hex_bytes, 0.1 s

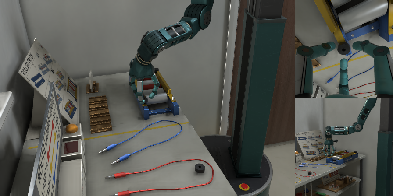R -40 519 1005, 1 100 0, 76 -1 -65, 43, tips 0 -30 152, 26 15 152, -26 15 152. Base. Camera 603, -2 46 89, 100 5 0

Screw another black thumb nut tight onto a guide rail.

80A7FE8097E97FD553B5B800800800800800800800800800800800800
